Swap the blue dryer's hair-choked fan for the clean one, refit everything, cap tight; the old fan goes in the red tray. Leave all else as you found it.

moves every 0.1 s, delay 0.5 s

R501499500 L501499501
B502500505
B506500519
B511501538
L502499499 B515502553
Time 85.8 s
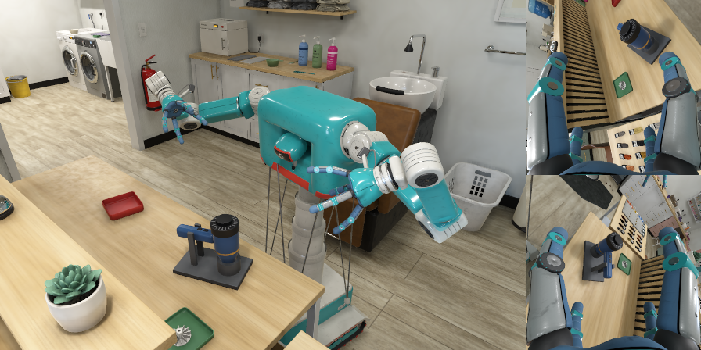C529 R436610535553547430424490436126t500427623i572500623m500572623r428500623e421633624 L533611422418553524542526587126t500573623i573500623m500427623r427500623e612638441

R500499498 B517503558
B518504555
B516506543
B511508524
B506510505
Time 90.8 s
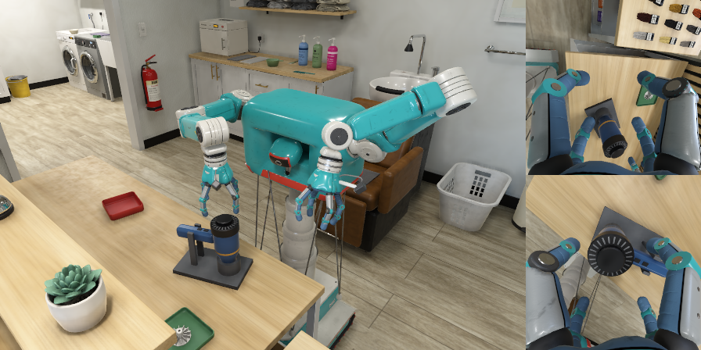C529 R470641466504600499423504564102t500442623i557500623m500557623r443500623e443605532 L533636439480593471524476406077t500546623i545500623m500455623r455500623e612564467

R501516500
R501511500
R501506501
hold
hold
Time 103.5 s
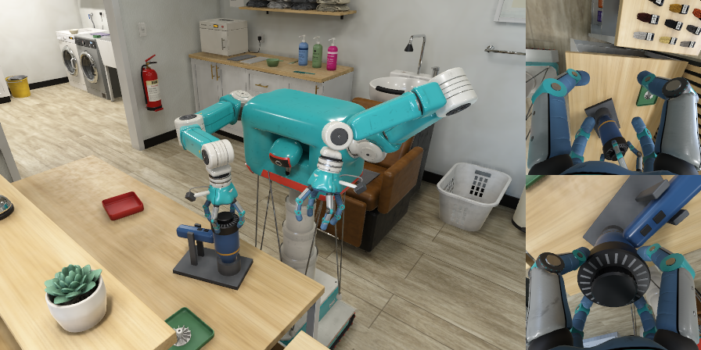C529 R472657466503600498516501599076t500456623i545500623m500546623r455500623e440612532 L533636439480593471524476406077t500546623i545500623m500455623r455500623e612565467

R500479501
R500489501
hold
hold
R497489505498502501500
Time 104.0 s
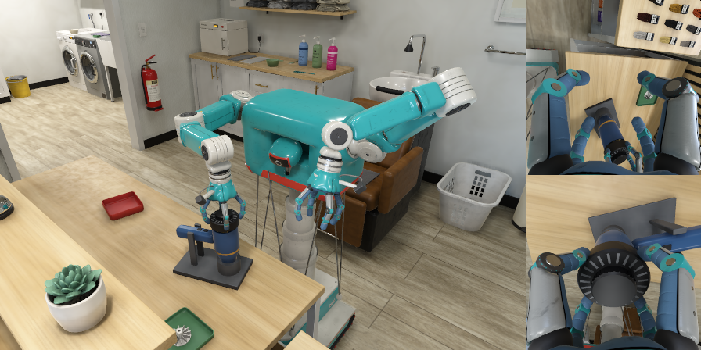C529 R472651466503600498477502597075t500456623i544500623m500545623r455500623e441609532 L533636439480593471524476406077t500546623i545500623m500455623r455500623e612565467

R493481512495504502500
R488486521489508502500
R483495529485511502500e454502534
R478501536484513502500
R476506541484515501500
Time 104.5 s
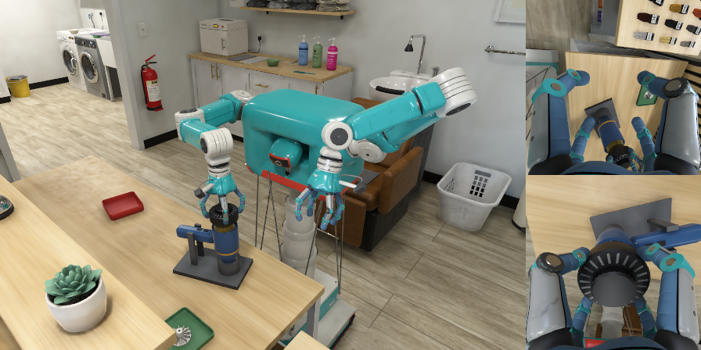C529 R471647467502600497478503598075t500456623i544500623m500545623r455500623e440607533 L533637439480593471524476406077t500546623i545500623m500455623r455500623e612565467

R476514543487516499500
R477524541493515497500
R479532537500514496500
R481537532506513495500
R482539528510511495500
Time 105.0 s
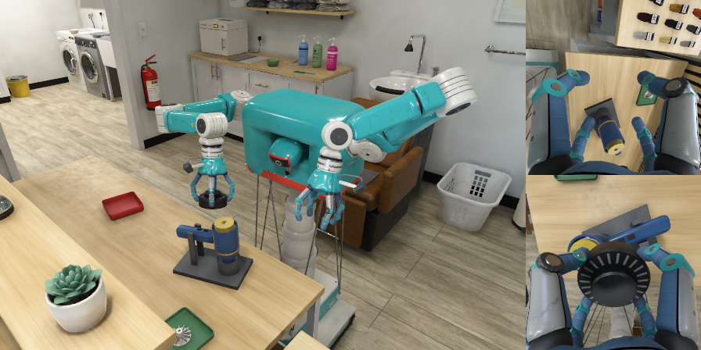C529 R460645482496596471499529596075t500456623i544500623m500545623r455500623e416609552 L533636439480593471524476406077t500546623i545500623m500455623r455500623e612564467

R483541526512510495500
R484542525513510495500
R485542524514510496500
R486542522512509497500
R489542518510507497500
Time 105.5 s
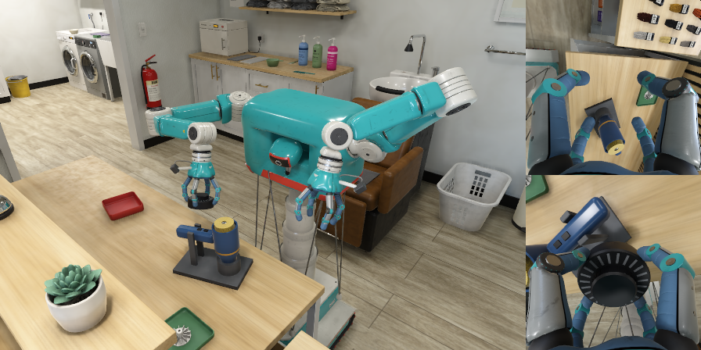C529 R449661500495596472524529593075t500456623i544500623m500545623r455500623e405618569 L533636439480593471524476406077t500546623i545500623m500455623r455500623e612564467

R493537512507505498500
R497529506
R500521502
R501515500
R500509500
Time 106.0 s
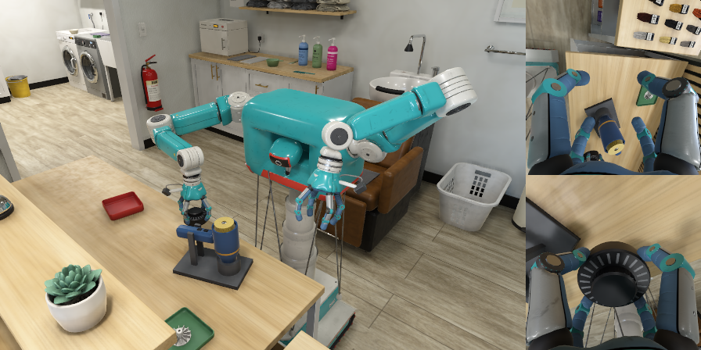C529 R439688514500600497544502590075t500456623i544500623m500545623r455500623e403631578 L533636439480593471524476406077t500546623i545500623m500455623r455500623e612564467

hold
R501501501
hold
hold
hold
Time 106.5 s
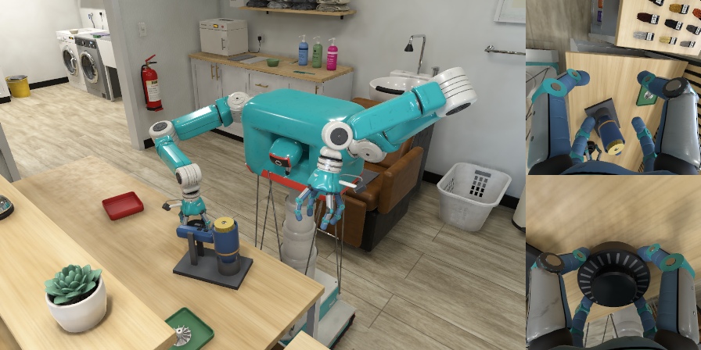C529 R438699515500600500545500589075t500456623i544500623m500545623r456500623e404637579 L533636439480593471524476406077t500546623i545500623m500455623r455500623e612564467

Le497494506
Le494489510
Ri453499480r547499479 L502499499
Ri453499480r547499479 L512502492500500502500
Ri453499480r547499479 L523505485500500505500
Ri453499480r547499480 L527506482500501506500
Ri453499480r547499480 L527506482500501505500
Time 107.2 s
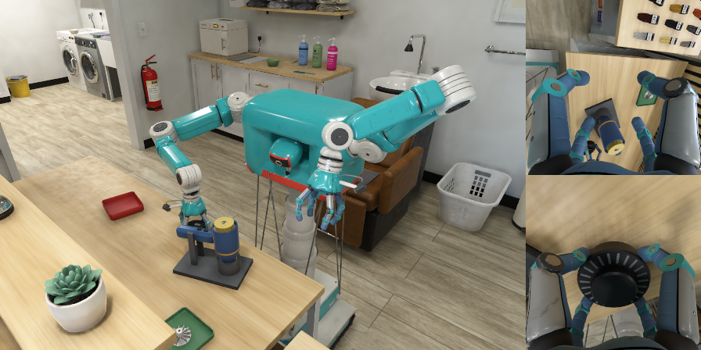C529 R438699515500600500545500589075t500456623i544500623m500545623r456500623e404637579 L533636439480593470524476406077t500546623i545500623m500455623r455500623e611562469

Ri453499480r547499480 L527506482500501505500
Ri453499480r547499480 L526507480500501505500
Ri453499480r547499480 L522509478501501506500
Ri453499480r547499480 L519509476503501506500
Ri453499480r547499480 L515509477503501506500
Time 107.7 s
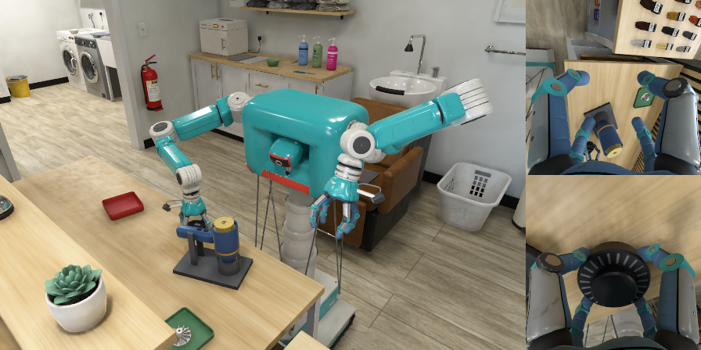C529 R438699515500600500545500589075t500456623i544500623m500545623r456500623e404637579 L543639433473592471525477406077t500546623i545500623m500455623r455500623e623571467

R500501501i453498480r547499480 L500505484503501504500
Ri453498480r547498480 L486502490504501502500e487484491
Ri453498480r547498480 L479499492505501501500e483488486
Ri453498480m499452480r547498480 L479499492505501501500e480503482
Ri453498480m499452480r547498480 L479500492504501501500e478515480
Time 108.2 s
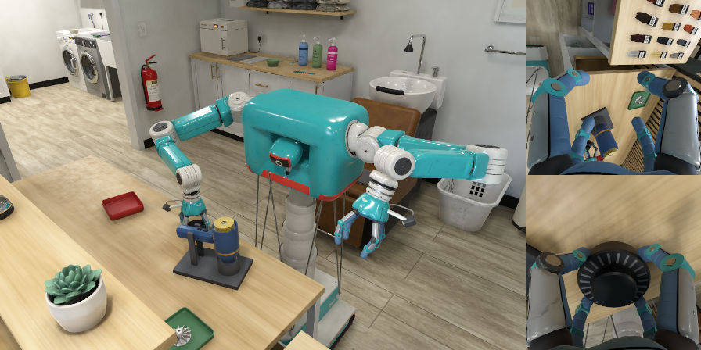C529 R438699515500600500545500589075t500456623i544500623m500545623r456500623e404637579 L555644421462589474525483405077t500546623i545500623m500455623r455500623e641609461

Ri453498480r547498480 L471500494505501501500e469526474
Ri453498480r547498480 L460499495507502500500e456531470
Ri453498480m499452479r547498480 L451498498508502499500
Ri453498480m499452479r547498480 L446497506508502497500
Ri453498480m499452480r547498480 L445496516508502496500
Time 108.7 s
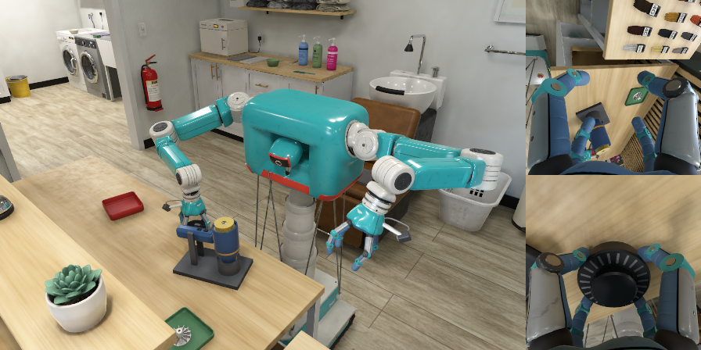C529 R438699515500600500545500589075t500456623i544500623m500545623r456500623e404637579 L547645415459589482523492403077t500546623i545500623m500455623r455500623e635610455

Ri453498480m499452480r547498480 L447496526506501494500
Ri453498480m499452480r547498480 L452496534504501492500
Ri453498480m499452480r547498480 L458495541503501491500
Ri453498480m499452480r547498480 L462495545502500491500
Ri453498480m499452480r547498480 L463495546501500491500e451486502
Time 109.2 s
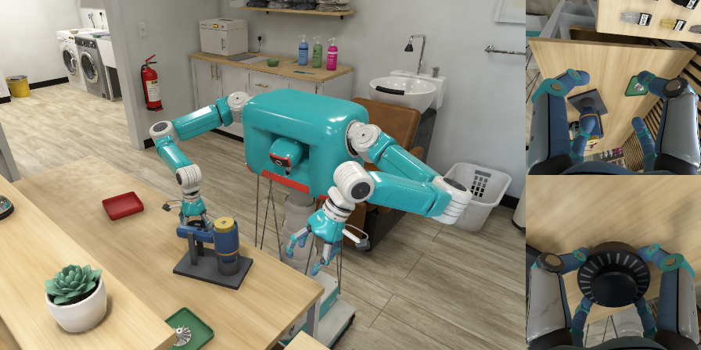C529 R438699515500600500545500589075t500456623i544500623m500545623r456500623e404637579 L520645416461592499520507402077t500546623i545500623m500455623r455500623e604624438

Ri453498480m499452480r547498480 L464496547501501490500e450481506
Ri453498480m499452480r547498480 L464496547501501490500e450476510
Ri453498480m499452480r547498480 L464497546500501490500e449473515
Ri453498480m499452480r547498480 L465498544497500489500e447473521
Ri453498480m499452480r547498480e501500499 L467499540495500489500e450473526
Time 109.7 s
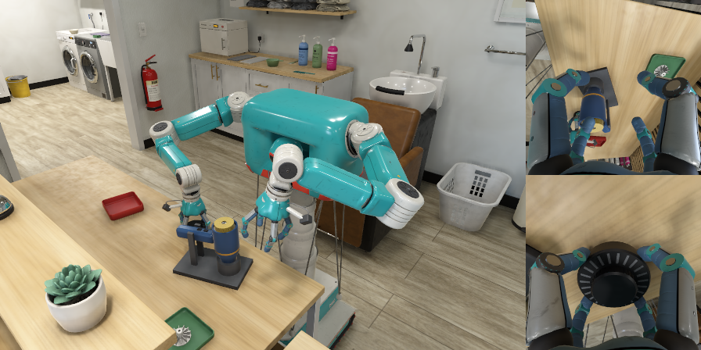C529 R438699515500600500545500589075t500456623i544500623m500545623r456500623e404637579 L496644438478597504521509403077t500546623i545500623m500455623r455500623e574620435

Ri453498480m499452479r547498480 L475500531495500492500e461480524
Ri453498480m499452480r547498480 L484500520497500495500e474488518
Ri453498480m499452480r547498480 L493499509e488492509
Ri453498480m499452480r547498480 Le497498502
Ri453498480m499452480r547498480
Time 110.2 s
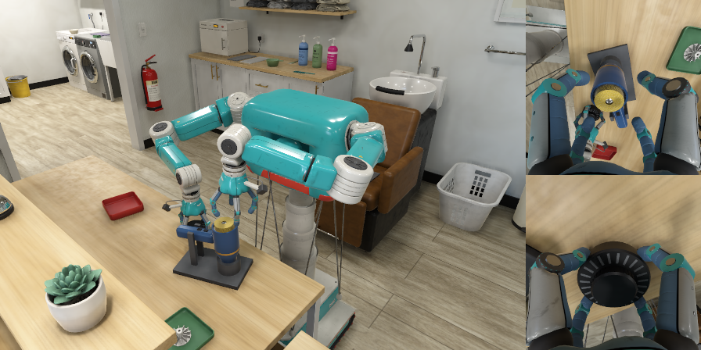C529 R438699515500600500545500589075t500456623i544500623m500545623r456500623e404637579 L476643461499600501522502402077t500546623i545500623m500455623r455500623e545605444

Ri453498480m499452480r547498480
Ri453498480m499452480r547498480
Rt500528492i457498483m499456483r543498483
Rt500513498i479499496m500478496r521499496 L500503500
Rt500499500i500500501m500500501r500500501 L499509499
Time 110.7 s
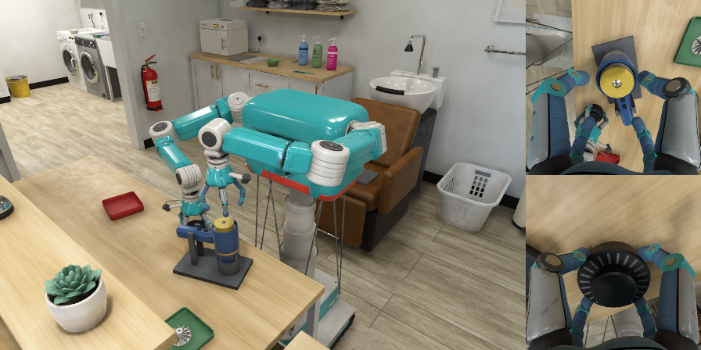C529 R438699515500600500545500589075t500456623i544500623m500545623r456500623e404637579 L472643466503600499522498402077t500546623i545500623m500455623r455500623e538602449

Rt500498500i502500500m500502500r499500500 L498515498499500500500
Rt500497500i503500500m500502500r498500500 L497519497
Rt500497500i503500500m500503500r497500500 L498519499
Rt500493500i506500500m500507500r493500500 L500517500
Rt500494500i505500500m500505500r494500500 L502513501
Rt500496500m500503500r496500500 L502510500
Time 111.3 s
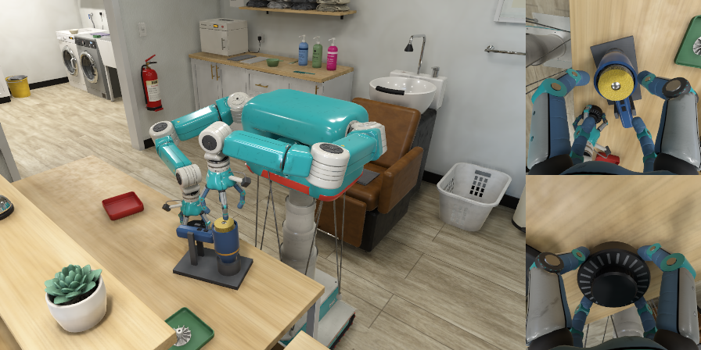C529 R438699515500600500545500589080t500454623i547500623m500547623r453500623e404637579 L471648466503600498522498402077t500546623i545500623m500455623r455500623e538604449

Rr499500500 L501505500
hold
hold
hold
Lt500494500i494500500m500506500r506500500
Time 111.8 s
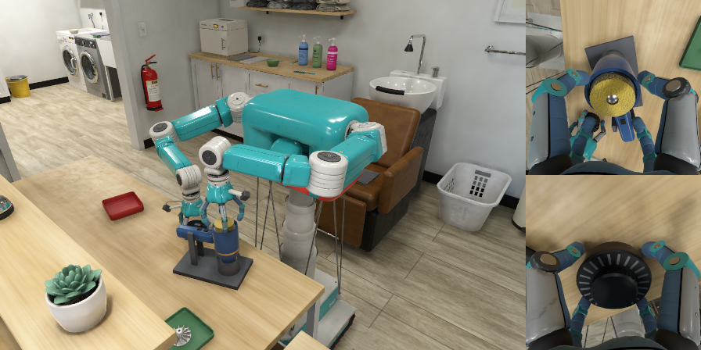C529 R438700515500600500545500589092t500447623i552500623m500553623r447500623e404638579 L471657465503600498522497402077t500546623i545500623m500455623r455500623e539609448

Lt500488500i488500500m500512500r512500500
Lt500488500i488500500m500512500r512500500
Lt500487500i488500500m500512500r512500500
Lt500496499i495500499m500505499r505500499
Lt500494498i490500497m500510497r510500497
Lt500491496i485500495m500515495r514500495
Lt500490497i486500496
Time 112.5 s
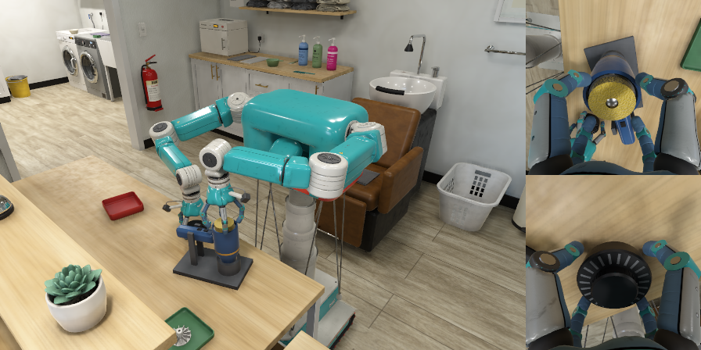C529 R438700515500600500545500589092t500447623i553500623m500553623r447500623e404638579 L471657465503600498522497402068t500541624i541500624m500459624r459500624e539609448

R500495500 L500496501
R500484500 L500487501
R501470500499500501500 L503478500499500502500
R502459499496502502500 L514473496496500507500
R503451495491504503500 L526475492493500512500
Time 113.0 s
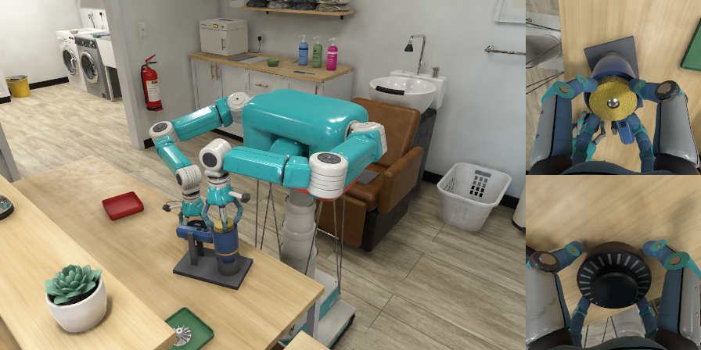C529 R438700515500600500545500589092t500447623i553500623m500553623r447500623e404638579 L471657465503600498522497402053t500533623i533500623m500467623r467500623e539609448

R504446491485506505500 L537486488491500518500
R505445488480509506500 L544502486491500519500
R507447482480512504500 L545520486494500513500
R508454475482516500500 L541535487498501506500
R509468467487520494500 L532546489503501497500
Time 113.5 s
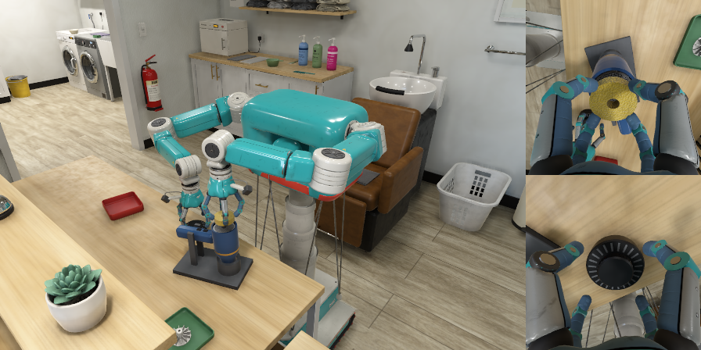C529 R438686514498600495547505588092t500447623i553500623m500553623r447500623e402629580 L474648464496600494522495403053t500533623i533500623m500467623r467500623e547604444

R511480462492522488500 L524551492506500490500
R511491461497522485500 L518553493508500487500
R510497464499520486500 L515553495508500486500
R508499472500516489500 L513552496507500487500
R505499482500511492500 L511548497506500490500e493522503
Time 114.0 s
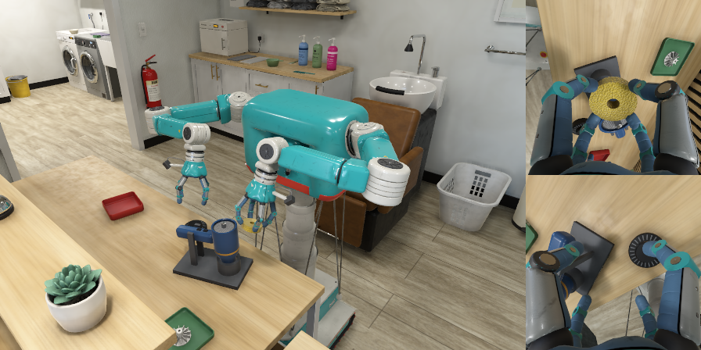C529 R441660505489593466562533571092t500447623i553500623m500553623r447500623e401621579 L494655457473595483523489403053t500533623i533500623m500467623r467500623e573609435

R503498492 L506539499503500494500
L502529500
R501499501500500500500 L501520500500500500500
L500512501
R500499501 L500505501
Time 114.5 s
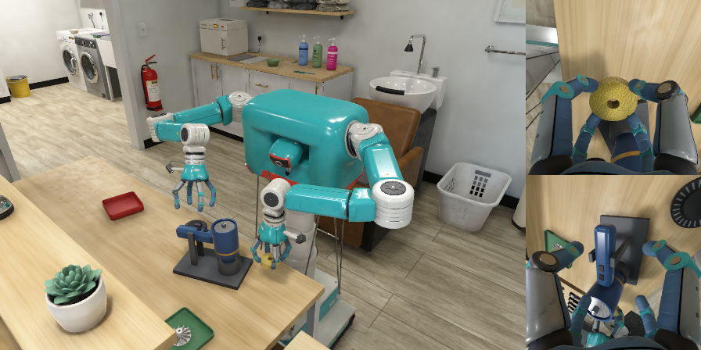C529 R447655484498593464591517538092t500447623i553500623m500553623r447500623e409623562 L506688453497600498522499402053t500533623i533500623m500467623r467500623e576626435

hold
hold
Lt500492498i488500497m500512497r511500498
Lt500496499i494500499m500505499r505500499
Lt500501500i501500500m500499500r499500500
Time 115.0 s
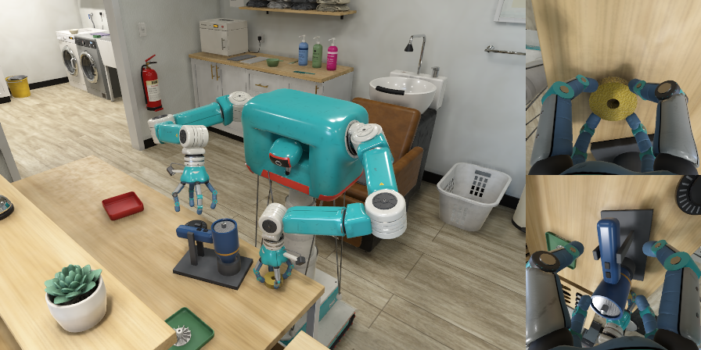C529 R448655483499593464592515536092t500447623i553500623m500553623r447500623e410623562 L507700453500600500522500402052t500533623i533500623m500467623r467500623e575631436

Lt500502500i502500500m500498500r498500500
Lt500503500i503500500m500497500r497500500
Lt500504500i504500500m500496500r496500500
Lt500505500i505500500m500495500r495500500
Lt500504500
Lt500503500i503500500r497500500
hold
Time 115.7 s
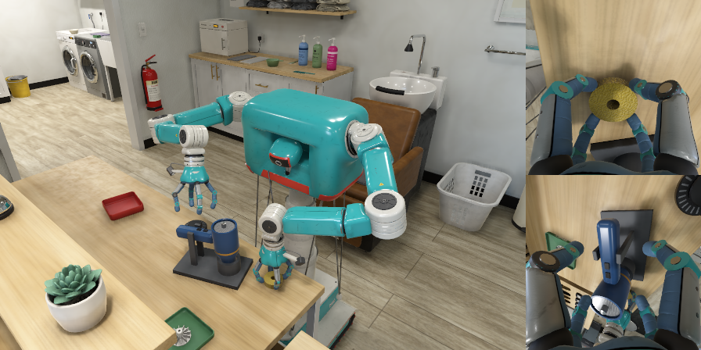C529 R448656483499593464592515536092t500447623i553500623m500553623r447500623e409623562 L507701453500600500522500402056t500535623i535500623m500465623r465500623e575631436

hold
L501490500
L501478500
L498464501499500502500
L495455503497500505500
L492449505494500509500
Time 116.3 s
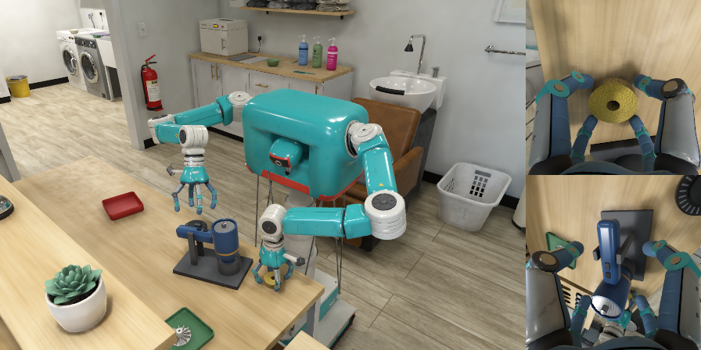C529 R448655483499593464592515536092t500447623i553500623m500553623r447500623e409623562 L507701453500600500522500402067t500540623i540500623m500460623r460500623e575631436

L489446506493500512500
L487446506492500513500e503472499
L485446507492500513500
L481448509494500510500
L476453510496500506500
